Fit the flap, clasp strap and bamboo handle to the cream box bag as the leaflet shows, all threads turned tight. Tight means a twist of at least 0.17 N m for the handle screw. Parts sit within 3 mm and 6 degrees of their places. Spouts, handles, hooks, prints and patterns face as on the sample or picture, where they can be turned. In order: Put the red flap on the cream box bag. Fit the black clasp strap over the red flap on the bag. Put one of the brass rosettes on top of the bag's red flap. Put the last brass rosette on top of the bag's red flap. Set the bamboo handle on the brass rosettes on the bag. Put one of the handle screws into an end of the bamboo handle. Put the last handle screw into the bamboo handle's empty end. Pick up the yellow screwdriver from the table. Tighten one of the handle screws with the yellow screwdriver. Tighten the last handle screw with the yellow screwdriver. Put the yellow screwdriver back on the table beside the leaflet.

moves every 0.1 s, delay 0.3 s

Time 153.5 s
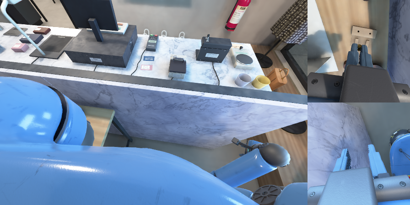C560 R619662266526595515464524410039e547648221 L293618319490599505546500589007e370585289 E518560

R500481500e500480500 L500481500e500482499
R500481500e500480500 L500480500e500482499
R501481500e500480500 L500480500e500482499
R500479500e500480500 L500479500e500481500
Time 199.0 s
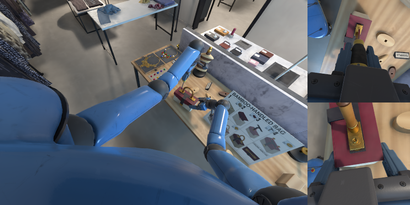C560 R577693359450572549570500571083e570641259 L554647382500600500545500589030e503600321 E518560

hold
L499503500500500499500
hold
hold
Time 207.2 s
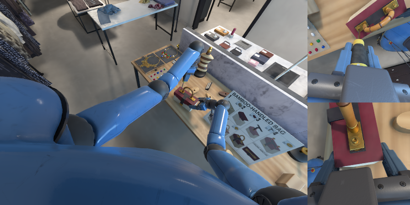C560 R577694359450572549570500571083e570641260 L554648383499600500481500402030e503599322 E518560

L500502500499553500500
L500502498500552500500
L500502498500552500500
L500502498500549500500
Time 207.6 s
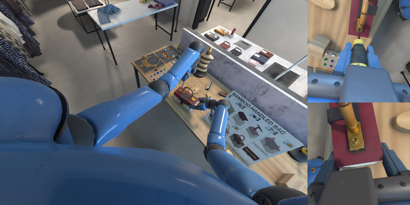C560 R577694359450572549570500571083e571641260 L554649382499600500417500445030e503599322 E518560

L499502500499530499500
L499502500499511499500
hold
hold
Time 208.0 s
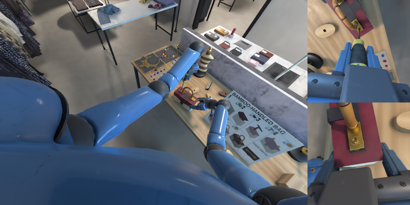C560 R577694359450572549570500571083e570641260 L554649382500600501401499513030e503601321 E518560

L500498500
L500495500500496500500
L500494500500477500500
L500496500500455500500
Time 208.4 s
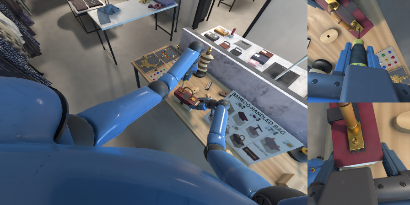C560 R577694359450572549570500571083e570641259 L554648382500600500401500517030e503601321 E518560

L500498500500445500500
L500499500500444500500
L500500500500444500500
L500500501500444500500
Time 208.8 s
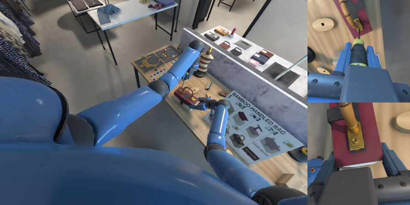C560 R577693359450572548570500571083e570641259 L554647382500600500407500462030e503600321 E518560

L500499501500444500500
L500499500500443500500
L500499500500443500500
L500499500500444500500
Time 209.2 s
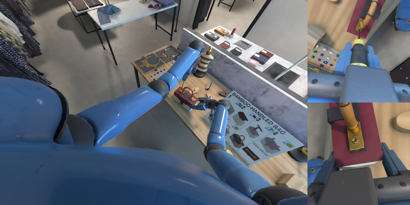C560 R577693359450572548570500571083e570641259 L554647382500600500467500406030e503600321 E518560

L499499500500444500500
L499500500500443500500
L499500500500443500500
L500499500500444500500
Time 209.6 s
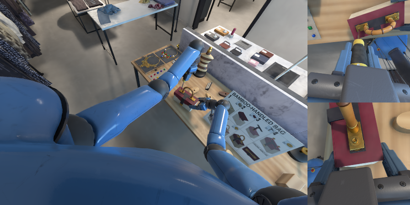C560 R577694359450572549570500571083e570641259 L554647382500600500559500419030e503599322 E518560

L500499500500444500500
L500499498501443500500
L499499498501443500500
L498499499500444499500
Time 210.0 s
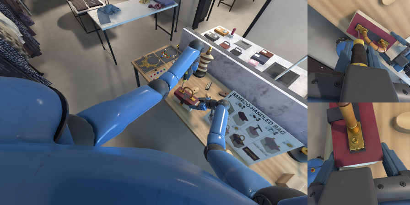C560 R577693359450572549570500571083e570641259 L554647383500600500598500481030e503599322 E518560

L499499500500444499500
L500500499500443500500
L500499499500443500500
L500499500500447500500
